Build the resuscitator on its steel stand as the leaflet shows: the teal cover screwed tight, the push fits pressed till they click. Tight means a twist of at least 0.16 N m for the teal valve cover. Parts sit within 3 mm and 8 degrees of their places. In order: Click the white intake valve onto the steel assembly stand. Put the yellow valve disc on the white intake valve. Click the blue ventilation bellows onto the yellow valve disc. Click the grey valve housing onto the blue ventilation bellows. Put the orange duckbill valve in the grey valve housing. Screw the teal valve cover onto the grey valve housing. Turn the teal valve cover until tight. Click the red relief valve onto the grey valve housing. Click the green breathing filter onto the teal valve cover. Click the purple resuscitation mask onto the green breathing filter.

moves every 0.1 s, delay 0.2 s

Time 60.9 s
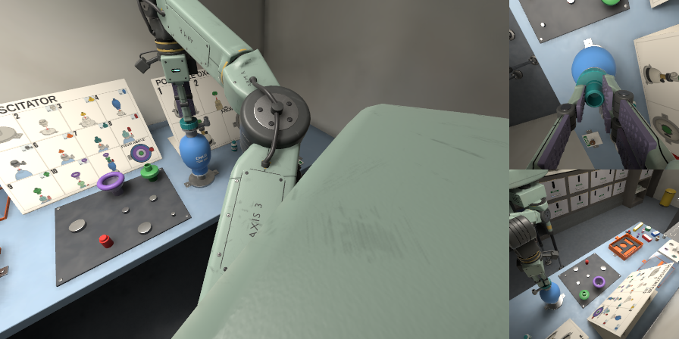C542 R456567383500600500481500598020e509542319

R499501501500556500500
R499502501500557500500
R500502501500557500500
R500502501501557500500e502502500
R500502501501556500500
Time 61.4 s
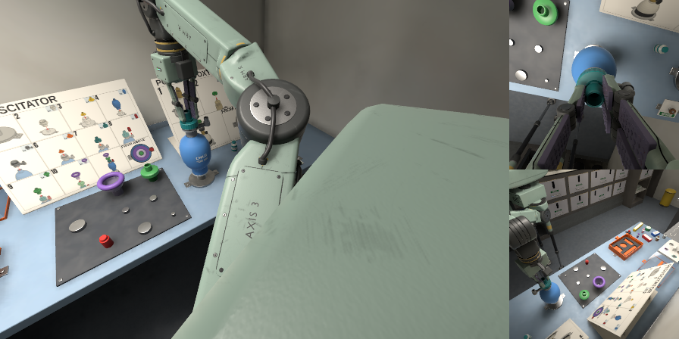C542 R456567383500600500580500560020e508538317

R500502501500556500500
R500502501500557500500e500499500
R500502501500558500500e500504502
R500502501500558500500
R500502501500557500500
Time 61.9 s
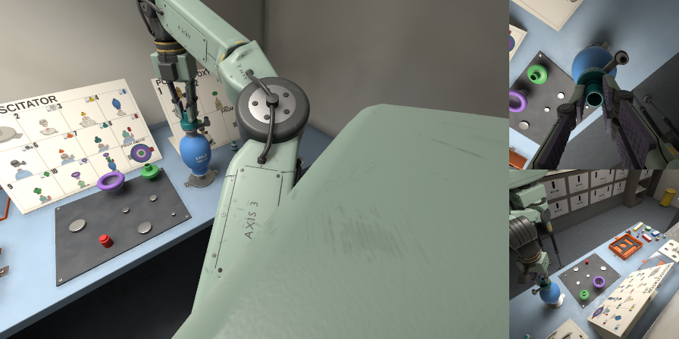C542 R456567383501600500593499464020e508539318

R501502501500557500500e501498499
R501502501500556500500e501504502
R501502501500556500500
R501502501500558500500
R501502500500555500500e502500499
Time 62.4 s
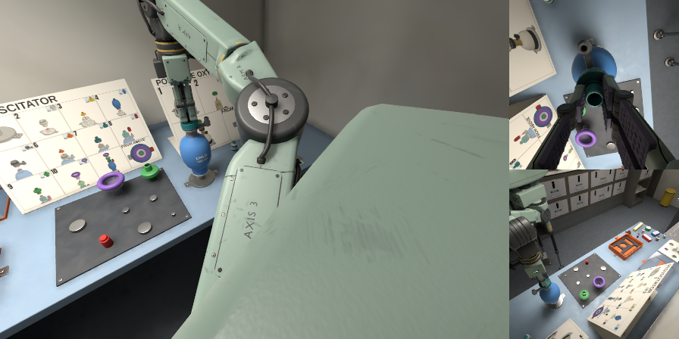C542 R456567383501600499527499404020e508538318

R501502500500546500500
R500502501500533500500
R500502501500519500500
hold
hold
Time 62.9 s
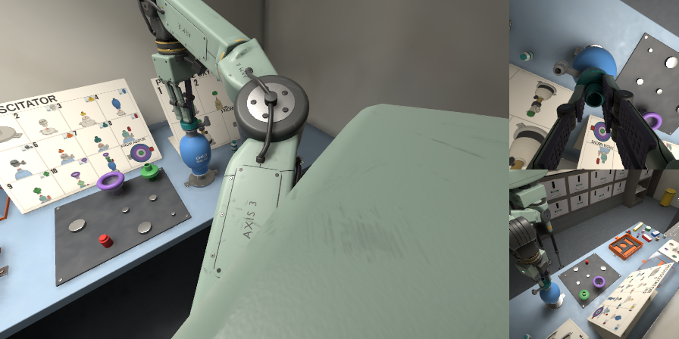C542 R456567383500600499451499413020e508537317

hold
R501502500500499500510
R501501500500496500500
R500501501500487500500
R500501501500475500500
R500500500500461500500
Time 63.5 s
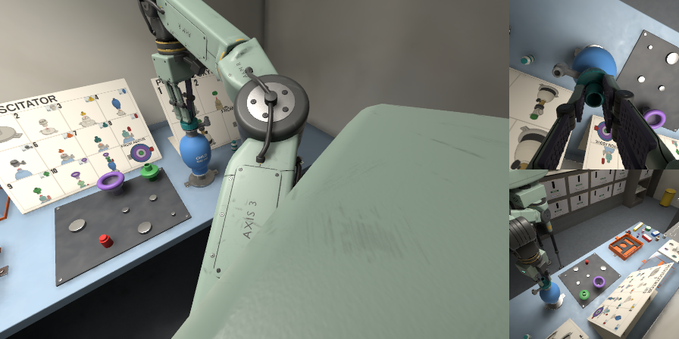C542 R456567383500600499450500413023e508537317

R500500500500450500500
R500500500500444500500
R499499500500444500500
R500500500501443500500
R499500500500443500500
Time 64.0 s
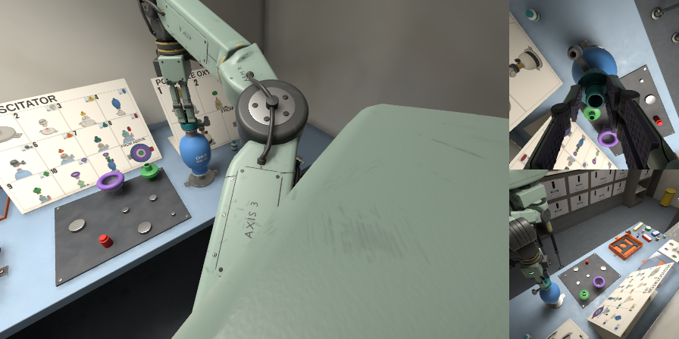C542 R456567383501600499529499404030e508540318

R500500501500444500500
R499500500500443500500
R500500500500444500500
R500500500500443500500
R500500500500442500500
